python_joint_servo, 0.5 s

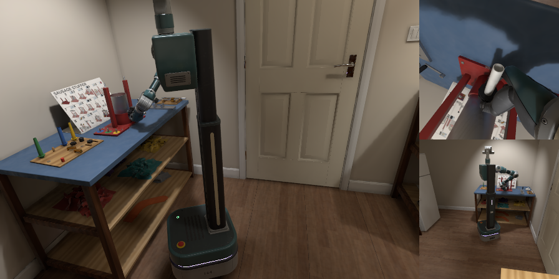R joints -26 76 -30 119 -13 -77 -56, 320 -496 840, 60 -80 2, -2 -4 -100, 43, tips 15 18 124, 24 75 125, 6 76 125, -10 40 62, -21 40 56. Torso joints 739. Base. Camera 88 1136 1349, -15 -89 -43, -98 19 -7
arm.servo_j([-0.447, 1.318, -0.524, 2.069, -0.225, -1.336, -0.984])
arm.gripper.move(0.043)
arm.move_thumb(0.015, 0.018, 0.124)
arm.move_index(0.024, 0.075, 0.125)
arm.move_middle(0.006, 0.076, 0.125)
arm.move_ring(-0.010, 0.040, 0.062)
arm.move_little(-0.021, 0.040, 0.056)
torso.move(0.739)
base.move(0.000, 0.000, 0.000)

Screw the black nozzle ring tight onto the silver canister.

arm.servo_j([-0.527, 1.779, -0.744, 2.088, -0.620, -0.835, 0.289])
arm.gripper.move(0.028)
arm.move_thumb(0.017, 0.039, 0.120)
arm.move_index(0.023, 0.064, 0.123)
arm.move_middle(0.006, 0.064, 0.123)
arm.move_ring(-0.010, 0.041, 0.058)
arm.move_little(-0.021, 0.040, 0.053)
torso.move(0.738)
